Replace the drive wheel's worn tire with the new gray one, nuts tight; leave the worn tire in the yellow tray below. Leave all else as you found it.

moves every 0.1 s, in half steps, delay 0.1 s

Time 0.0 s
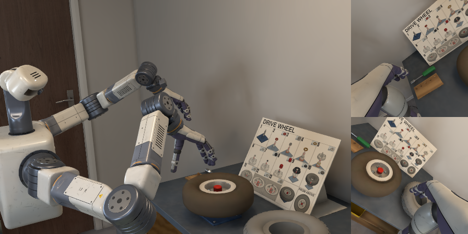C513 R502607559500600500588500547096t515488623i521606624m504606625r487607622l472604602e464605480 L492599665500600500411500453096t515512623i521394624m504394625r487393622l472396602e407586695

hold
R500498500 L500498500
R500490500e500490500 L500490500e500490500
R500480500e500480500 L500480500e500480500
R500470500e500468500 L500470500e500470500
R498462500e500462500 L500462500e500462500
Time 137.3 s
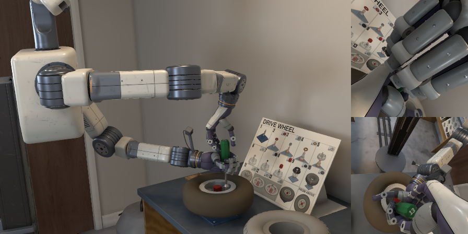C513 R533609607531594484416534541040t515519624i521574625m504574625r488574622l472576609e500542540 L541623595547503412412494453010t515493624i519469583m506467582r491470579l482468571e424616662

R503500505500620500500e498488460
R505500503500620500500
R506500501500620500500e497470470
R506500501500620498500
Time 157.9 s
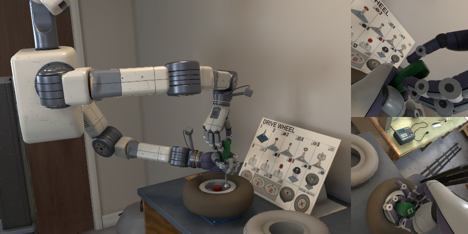C513 R533609607526594521427534441033t515523624i522573626m504570625r488567622l473569610e500541546 L540623595547503412412494453010t515493624i519469583m506467582r491470579l482468571e424616662

R497500505500610498500i500502499
R499500504500618500500i500499499m500501500
R499500504502620500500e502504476
R501500504502620500500
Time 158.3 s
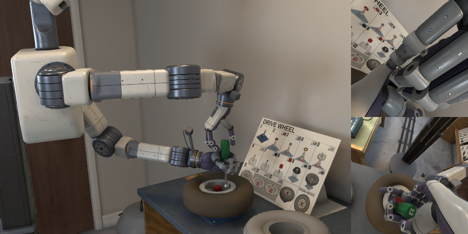C513 R533609608534594496407534511039t514519624i522574625m504574625r488575622l473576609e500542543 L541623595547503412412494453010t515493624i519469583m506467582r491470579l482468571e424616662

R503498505500620500500
R503500505500620500500i499500500e501492463
R503500505500620500500
R505500503500620500500e496478460
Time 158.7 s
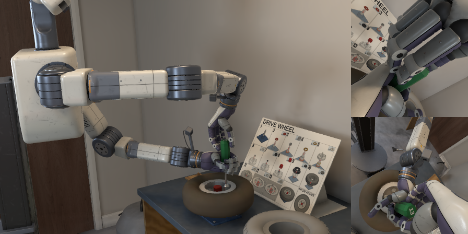C513 R533609608520594472445535576040t514519624i521574625m504574625r488575622l473576609e500541536 L541623595547503412412494453010t515493624i519469583m506467582r491470579l482468571e424616662

R506500501500622500500
R506498501500620498500e495466470
R504500501500620498500
R506500500500618500500e495458488
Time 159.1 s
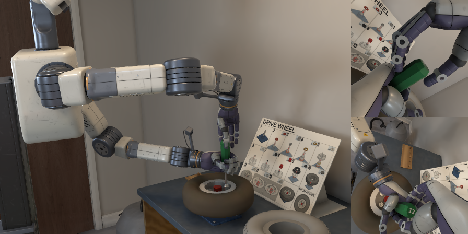C513 R533609608493594466521535591040t514519624i521574625m504574625r488575622l473576609e499535531 L541623595547503412412494453010t515493624i519469583m506467582r491470579l482468571e424616662

R504500499502616500500
R504500499500614500500
R503500497500614500500e496462515
R503500495500618500500
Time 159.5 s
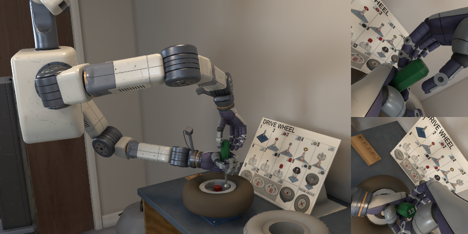C513 R533609608470594482580535549040t514519624i521574625m504574625r488575622l473576609e498528532 L541623595547503412412494453010t515493624i519469583m506467582r491470579l482468571e424616662

R503498495500620498500
R501500496500622498500e498478532
R500500494500622500500
R499500496500622500500
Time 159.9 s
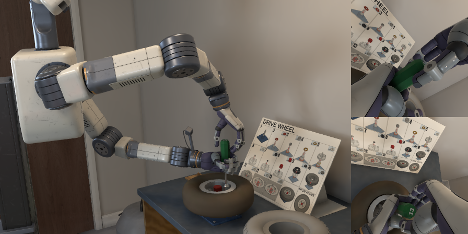C513 R534609607467594510590534474040t514519624i521574625m504574625r488575622l473576609e498523537 L541623595547503412412494453010t515493624i519469583m506467582r491470579l482468571e424616662

R497500495500610500500e500496539
R499500498500570500500
hold
hold
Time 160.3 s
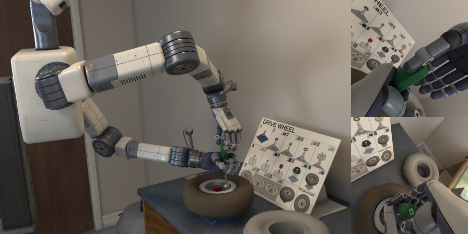C513 R534609607477594525565534432040t514519624i521574625m504574625r488575622l473576609e498523542 L540623595547503412412494453010t515493624i519469583m506467582r491470579l482468571e424616662

hold
R500500500500496500500t501505500i500494500m500495500r500494500l500494500
R500500502500490500500i500491500l500491500
R500500502500472500500t500505500i500496500m500495500r500494500l500496500
